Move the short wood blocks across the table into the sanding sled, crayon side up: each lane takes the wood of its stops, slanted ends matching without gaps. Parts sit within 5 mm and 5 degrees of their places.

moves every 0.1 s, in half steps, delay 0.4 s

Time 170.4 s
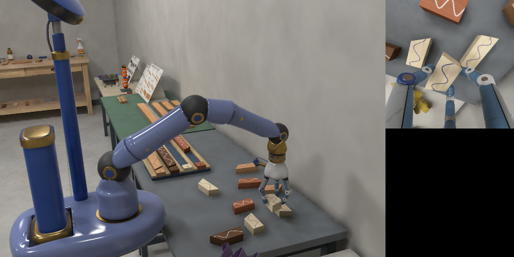C519 R565674573501600501596499527049t500458651i524515650m476515650e495581545

R424498609
R424500609501498502500
R425500607
R424502609e483500552
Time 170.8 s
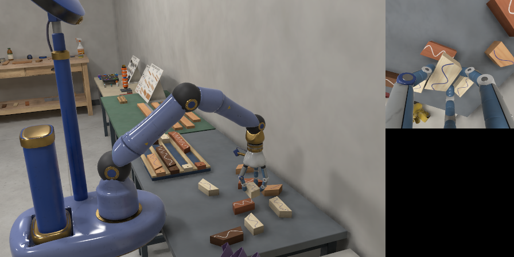C519 R549672596501600500596499528049t500458651i524515650m476515650e489573555

R422502611e485506554
R424504609500498500500
R425506607
R425506607
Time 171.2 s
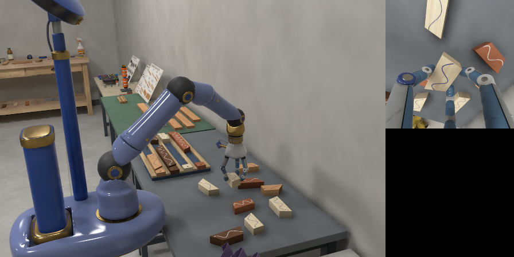C519 R532673620500600501596499529049t500458651i524515650m476515650e484570566

R425506607502498500500
R425508607
R424506609
R422504609500498500500
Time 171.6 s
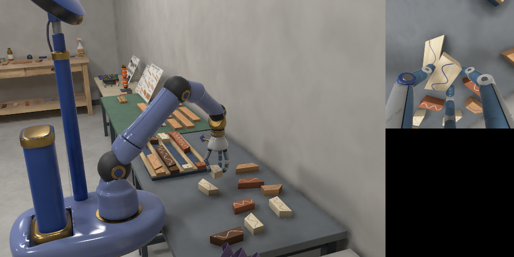C519 R515674643500600500596500529049t500458651i524515650m476515650e480572579

R425504605
R434504593e475546562
R447502576
R463500553
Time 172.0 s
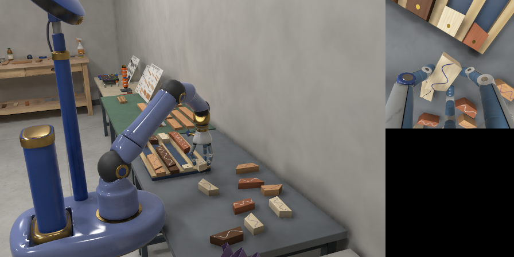C519 R501675664500600500595500530049t500458651i524515650m476515650e475578595

R475500533
R490498514
R497500503502498500500
hold
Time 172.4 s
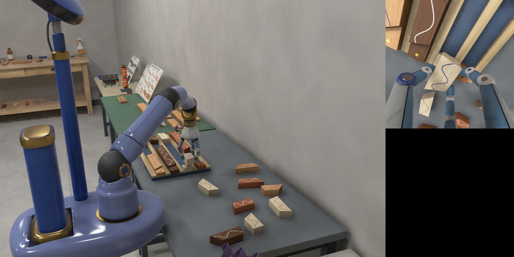C519 R486676685500600500595500531049t500458651i524515650m476515650e469587609

hold
hold
hold
R500498498
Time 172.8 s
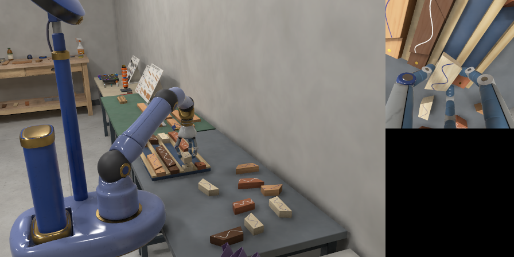C519 R484676688500600500595500532049t500458651i524515650m476515650e467590612

hold
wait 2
B500501500
B500505500
B500511500
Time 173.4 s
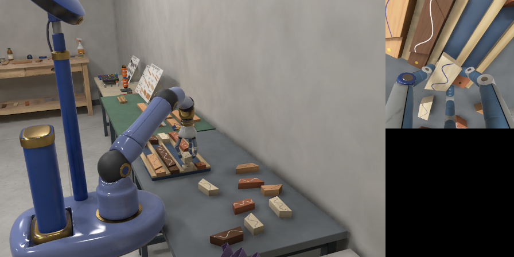C519 R484676688500600501595500532049t500458651i524515650m476515650e467590612

B500517500
B500522500
B500527500
B500532500
B500537499
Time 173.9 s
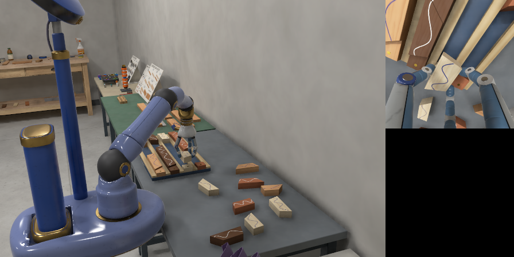C519 R483676691500600501595500532049t500458651i524515650m476515650e466590614

B500540499
B500543500
B500546500
B500548500
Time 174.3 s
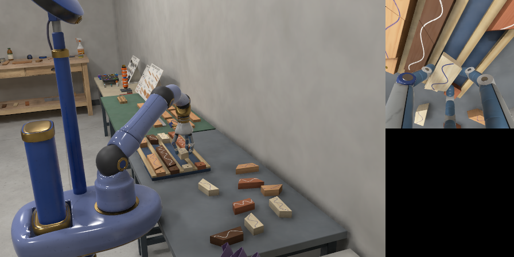C519 R479676703500600501595500532049t500458651i524515650m476515650e463590624

B500549500
B500548500
B500548499
B500547499
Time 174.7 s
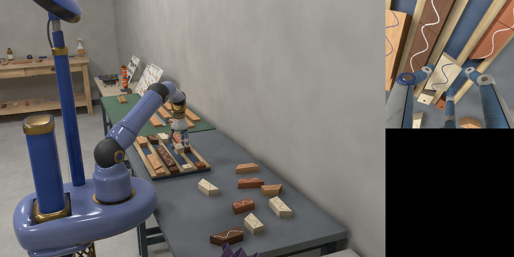C519 R473676720500600501595500532049t500458651i524515650m476515650e457590642

B500545500
B500543500
B500539500
B500535500
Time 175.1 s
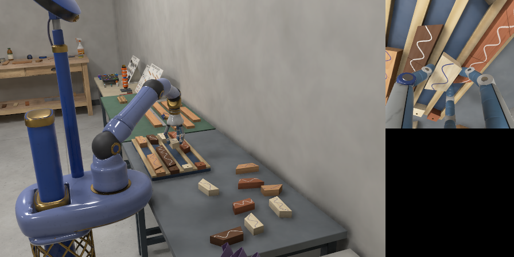C519 R467676738500600500595500531049t500458651i524515650m476515650e450590661

B500530500
B500526500
B500520500
B500514500
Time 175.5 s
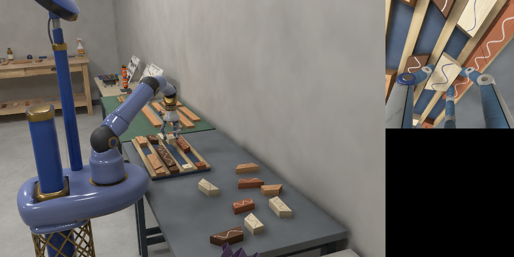C519 R461676755500600500595500531049t500458651i524515650m476515650e444590679

B500508500
hold
hold
R500510498502500500500
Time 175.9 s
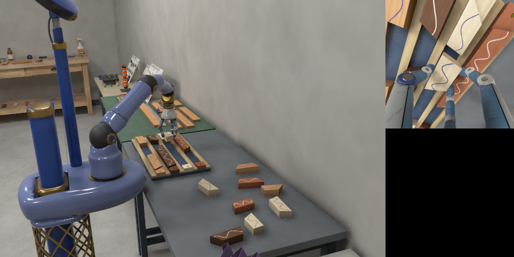C519 R457676766500600500595500531049t500458651i524515650m476515650e440590689

R500522500
R500532500502498500500
R500534500
R500522498
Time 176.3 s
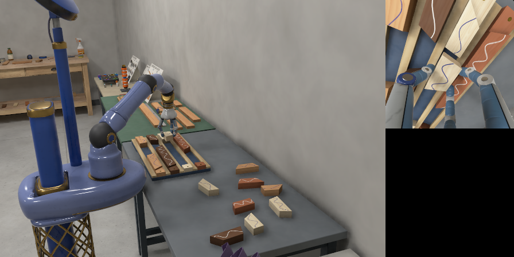C519 R457676768500600501595500531049t500458651i524515650m476515650e440590691

R498508500
hold
hold
R500500502
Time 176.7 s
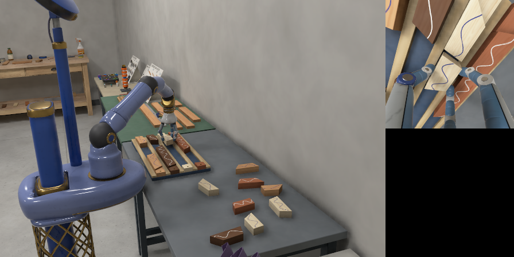C519 R457683768499600502595500532049t500458651i524515650m476515650e441592692

R499502504
R499510504
R500514502
R500512502
R499508504
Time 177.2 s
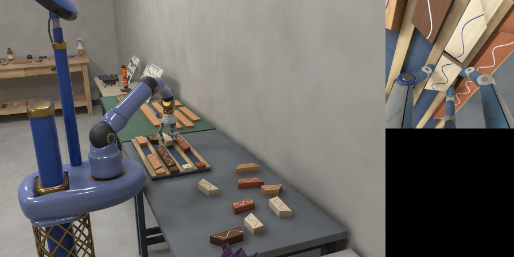C519 R456684768499600502595500532049t500458651i524515650m476515650e441592692

R499508504
R500506502
hold
hold
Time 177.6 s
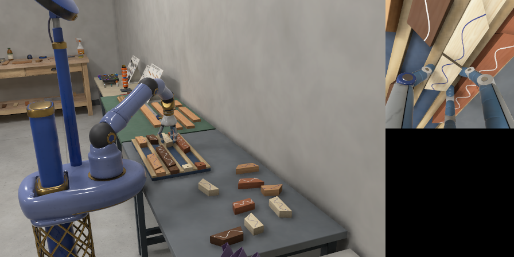C519 R456686769499600502595500532049t500458651i524515650m476515650e441594693

R500502500t500503500i499498500m501498500
Rt500499500i500499500m500499500
Ri501500500m499501500
R498498500t500498500i502501500m498501500
R499492498i503501500m497501500
R499482498t500497499i503502499m497501499
R498476500t500498498i507504498m492504498
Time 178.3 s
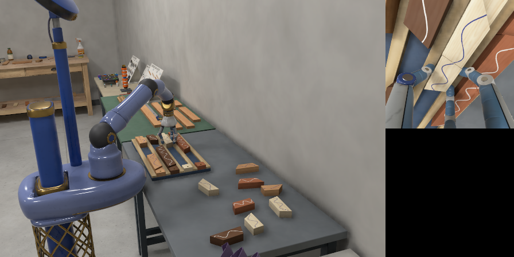C519 R456687769499600502595500532050t500457651i524515650m476515650e441595694

R499470498500502502500t500498497i508504497m491504497
R503468486498504501500t500496497i511505498m489505498
R509470469498506500500t500498497i508504498m492504498
R518476443500510500500t500501499
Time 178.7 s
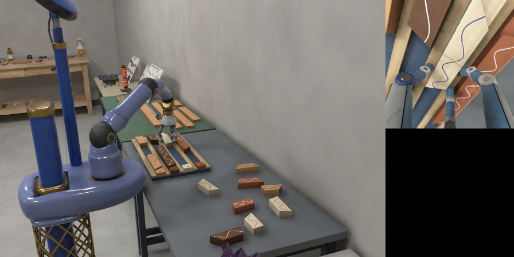C519 R456686769500600502595500532055t500455651i527516650m474516650e440594693

R525484415500514500500t500504499i501501499m498501499
R532490393500518502500
R536494379498522501500t500502500e517436420
R539496374498522501500
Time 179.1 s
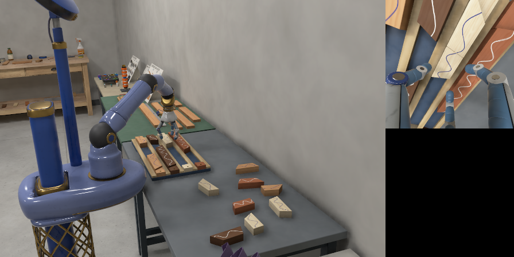C519 R457679764499600501596500529074t500452647i538522647m463522647e440589690

R539496372498522501500
R537498373498524501500
R537500373498524501500
R537500371498522501500
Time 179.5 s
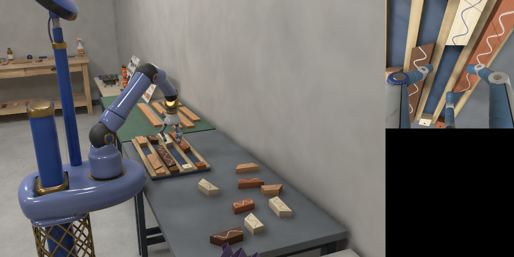C519 R464677741500600502599500515073t500456646i538522646m462522646e443574675

R539500372498522501500
R539500374498524500500
R536498377498522500500
R537498373498522501500
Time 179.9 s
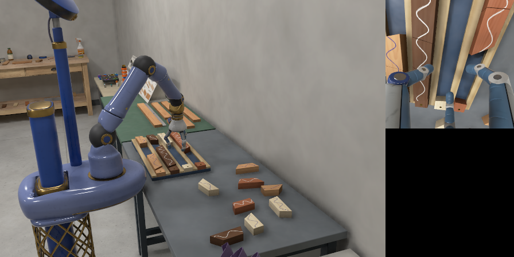C519 R471677717499600502600501500073t500456647i538522646m461522646e443564659

R537500371498522501500e496488439
R539502374498522500500
R537502373498524500500
R537500373498524501500
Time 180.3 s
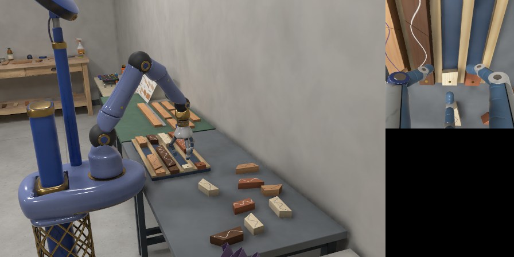C519 R479677690500600501599500483072t500456647i538522646m461522646e440557646

R536502375500522502500
R539504374498522500500
R537504373498522500500
R537504373498522500500
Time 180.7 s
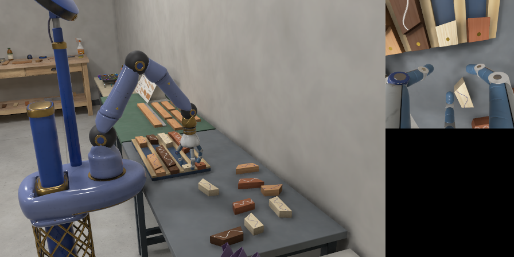C519 R488677659500600501594501465072t500456647i538522646m461522646e439555634

R537504373498524500500
R539504374498524500500
R537504373498522500500e521524446
R536506375498522500500e522526444
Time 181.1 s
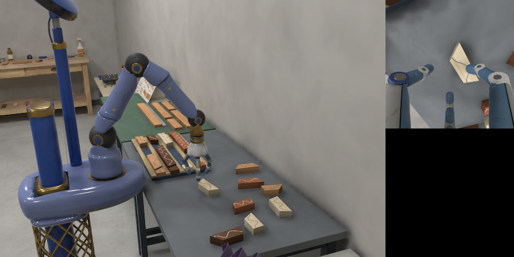C519 R496678632499600501587501450072t500456647i538522646m461522646e441556624

R536506375498522500500e523530448
R536504375498522500500e523536448
R537504373499522498500
R539504374499524498500
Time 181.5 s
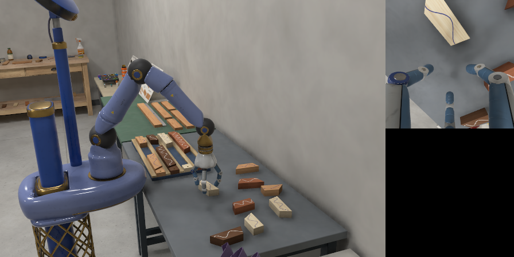C519 R505679605499600501577502436072t500456647i538522646m461522646e445560613

R539504374496524499500
R538504376496522499500
R536504377499522498500
R533502391499520498500
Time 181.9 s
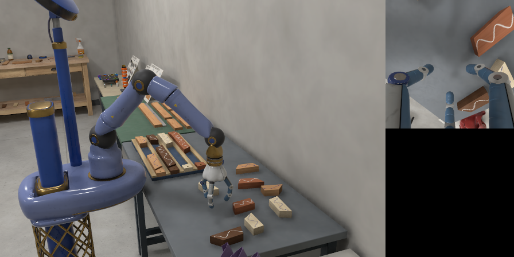C519 R511680582499600501567502425072t500456647i538522646m461522646e450568601

R528500408498516500500
R521500439498510500500
R513502464499506498500
R506500485
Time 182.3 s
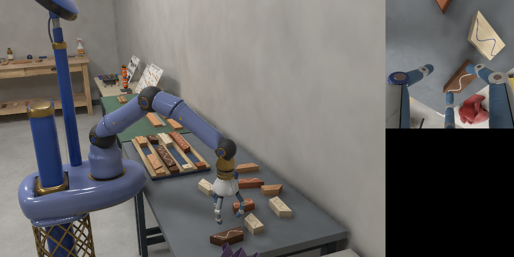C519 R520681551499600501551501414072t500456647i538522646m461522646e456582589

hold
R502498500498500500500
hold
R500504500
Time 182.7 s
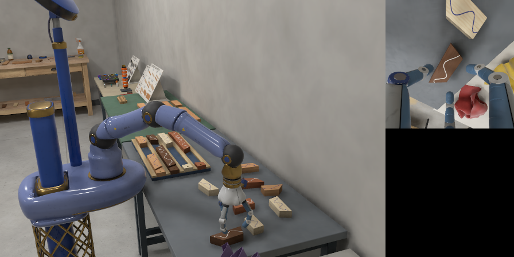C519 R524681540499600501545501411072t500456647i538522646m461522646e460594583

R500522500
R500540502
R500546502
R500540500500500498500
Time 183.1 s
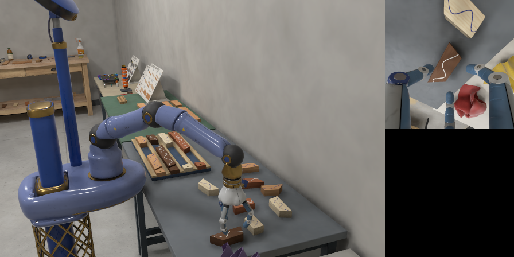C519 R524681539500600500545500411072t500456647i538522646m461522646e460594583

R500528500
R500518500
R500508500
hold
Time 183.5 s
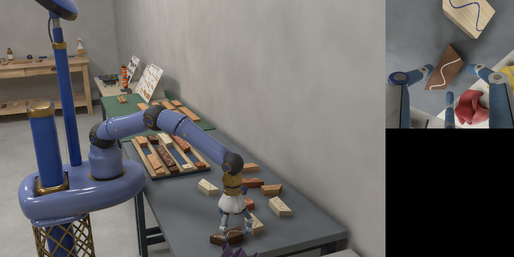C519 R524689539500600500545500411072t500456647i538522646m461522646e461597582

hold
hold
hold
hold
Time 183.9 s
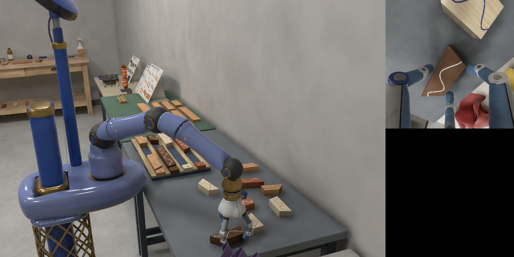C519 R524693539500600501545500411072t500456647i538522646m461522646e462599581

R500498502
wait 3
Rt500504501i498499501m502499501
Rt500503501
Rt500503501
Rt500503501i498498501m502498501
Rt500503501i498498501m502498501
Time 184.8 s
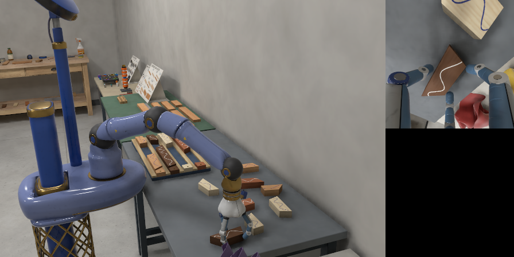C519 R524692539500600500545500411072t500456647i538522646m461522646e461599581

Rt500503501i498499501m502499501
R500500500t500503501i497499501m503499501
Rt500504501
Rt500504501i498498501m502499501
Rt500504501i498498501m502498501
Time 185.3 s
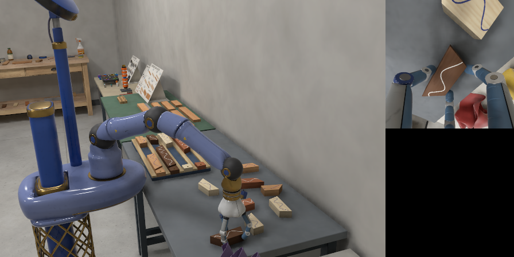C519 R524692539500600500545500411064t500461649i535520648m465520648e461599581

Rt500505501i498497501
Rt500506500m502497501
R500500500i498496500
R500490500m502496500
R500476500
R500456500
R500442502
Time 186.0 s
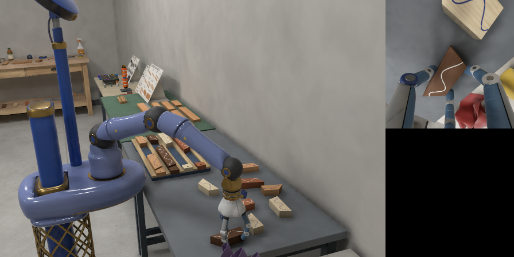C519 R524692540500600501545500411060t500463651i533520650m467520650e461599581

R495436513500498500500
R489440530500494500500
R480456557502490500500e473436524
R470472581501486502500e467426535
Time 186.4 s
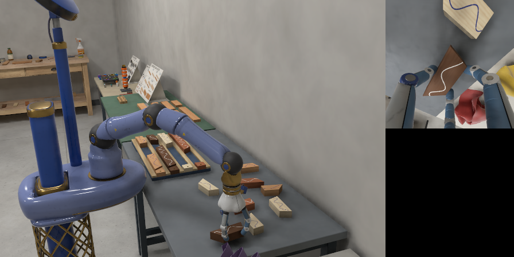C519 R524686539501600500545500411060t500463651i533520650m467520651e461596582

R461482602500480502500
R455488617500478500500
R453492625502478500500
R452494622501478502500
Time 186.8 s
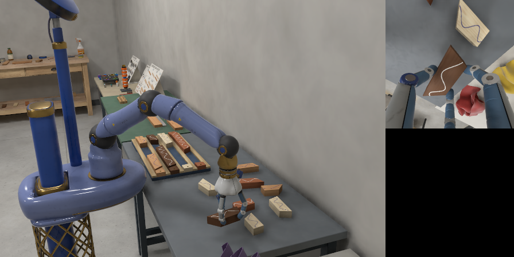C519 R521675548501600501550500413060t500463651i533520650m467520651e456585586

R454498621501478502500
R454498623501478502500
R454498623501476502500
R453500625501476502500
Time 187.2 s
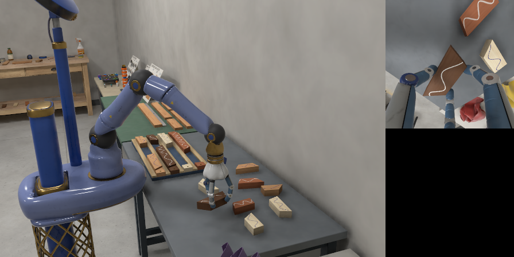C519 R511673573501600500563499422060t500463651i533520650m467520651e448568598

R455500625502478500500
R456500623502478500500e470478538
R454498623501478502500
R454498621501478502500
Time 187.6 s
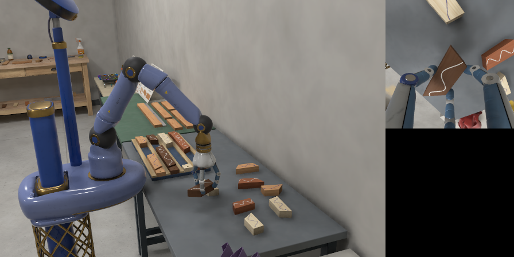C519 R501673599501600499575499434060t500463651i533520650m467520651e441558610

R456500623501478502500
R455500625502476500500
R454502623502476500500
R453502625502478500500
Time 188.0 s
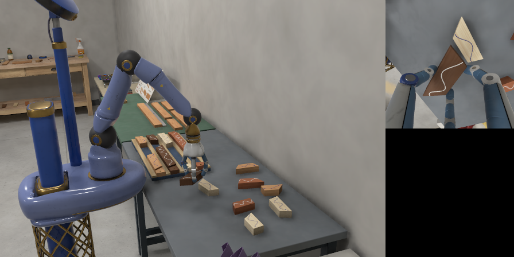C519 R491673626501600499585499448060t500463651i533520650m467520651e434553620

R456502623501478502500
R456502623501478502500
R456504623502478500500
R453504625502478500500
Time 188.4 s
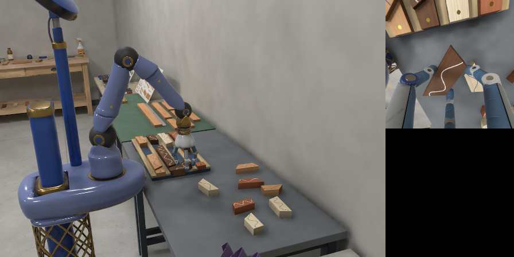C519 R481673652501600499593499463060t500463651i533520650m467520651e430551629

R453504625502476500500e520518544
R456504621502476500500
R456504623502478500500
R453504625502478500500
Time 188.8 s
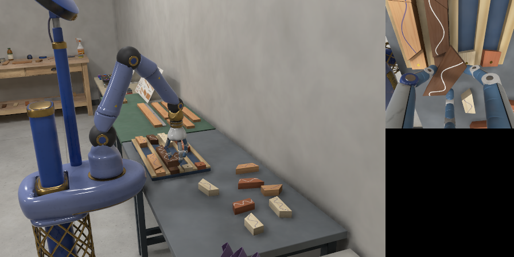C519 R471674678500600499598500479060t500463651i533520650m467520651e431551638

R454504623502478500500
R454504623502478500500
R454504623502478500500
R454504621502476500500
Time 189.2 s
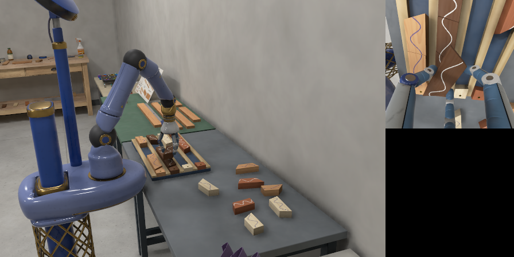C519 R461675705500600499600500496060t500463651i533520650m467520651e435556650

R454504621502476500500e505552573
R455502619502478499500e501556574
R461500608502480499500
R466500589502484500500
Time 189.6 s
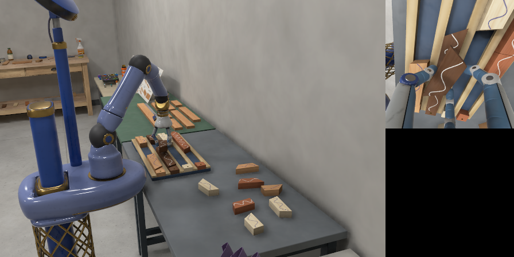C519 R451676731500600499599501513060t500463651i533520650m467520651e437564665

R478500558502490500500
R487500536502494499500
R496498517502496499500
R499498504502498500500
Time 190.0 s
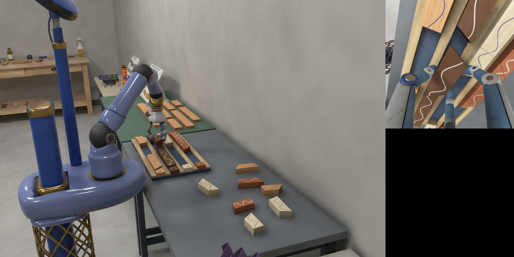C519 R441676755500600499596501529060t500463651i533520650m467520651e437575682

R502498500
hold
R500500498
R501506494
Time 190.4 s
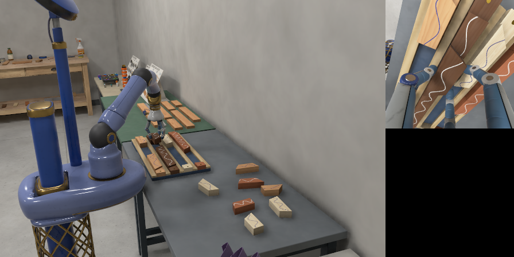C519 R439676762500600499594500533060t500463651i533520650m467520651e435581688

R504512493502500500500
R503520495
R500524498
R500522500
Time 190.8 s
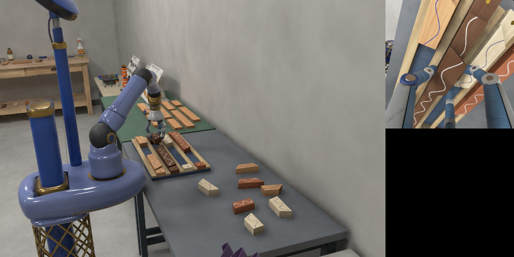C519 R439676762500600500594500533060t500463651i533520650m467520651e435581688

R500518500
R500512500
R502508500
hold
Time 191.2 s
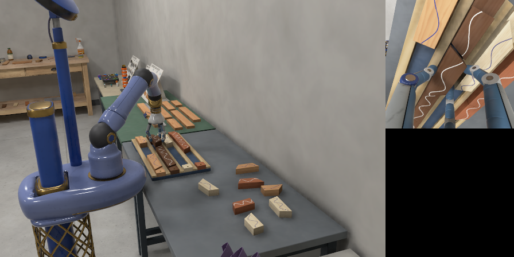C519 R439681761499600500594500533060t500463651i533520650m467520651e436582688

hold
hold
hold
R498502500
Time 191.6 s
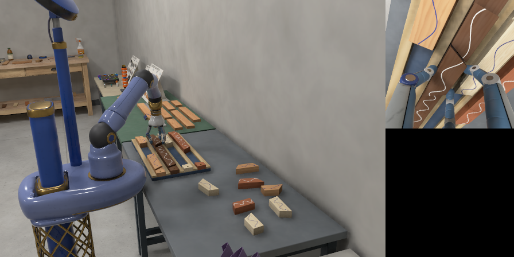C519 R440684761499600500594500533060t500463651i533520650m467520651e437583689

R498508500
R500514500
R500514500
R500512500
R500508498
hold
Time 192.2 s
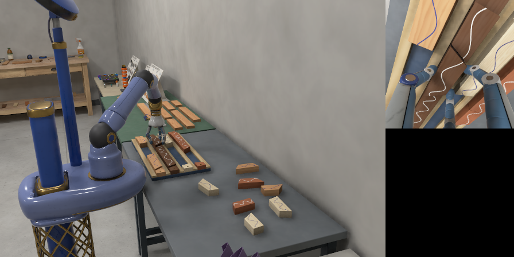C519 R439685761499600500594500533060t500463651i533520650m467520651e437584689

hold
Rt500504500i499497500m501497500
Rt500501500i500499500m500499500
Rt500499500i501500500m499500500
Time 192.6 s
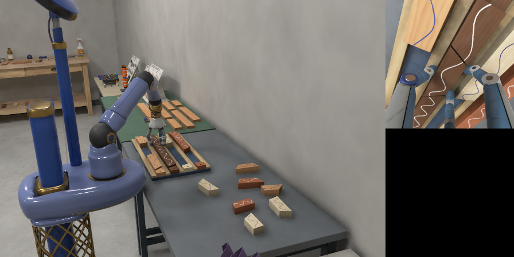C519 R439687761499600500594500533060t500463651i533519650m467519651e437585690

R500498500i501501500m499501500
R502492500t500498499i502501499m498501499
R502484500t500498499i503501499m497501499
R502476500t500495498i504502499m496502499
R502472499t500496497i504502498m496502498
R512468493500496500500t500495497i506503498m495503498
R525470483500490500500i504502498m497502498
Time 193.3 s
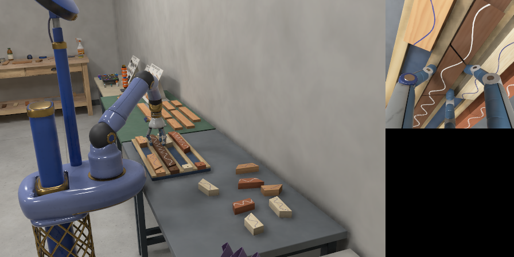C519 R440687761499600500594500533063t500461651i534520650m466520650e437585690

R549476469500482500500t500499499i501500499m499500499
R571484453498474500500t500501499i498499499m501499499
R590490442498466500500e549490450
R600494434500462498500e553492443
